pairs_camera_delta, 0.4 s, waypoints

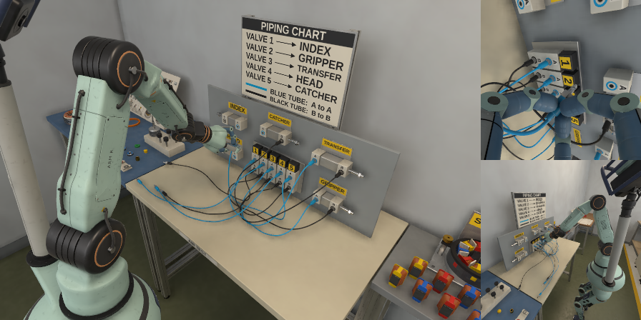R -21 -53 1120, 62 20 76, 74 -47 -49, 7, tips 0 -13 133, 7 4 130, -11 9 133. Base. Camera 799, 0 -84 -55

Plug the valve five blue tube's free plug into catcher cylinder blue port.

position x=+43 y=-24 z=-21 rotation rx=+0.5 ry=+7.1 rz=+13.1 grip=-7 thumb thumb_x=+0 thumb_y=+4 thumb_z=-3 index index_x=+0 index_y=+0 index_z=+0 middle middle_x=+3 middle_y=-4 middle_z=-3 | base forward=+0 left=+0 turn_left=+0.0
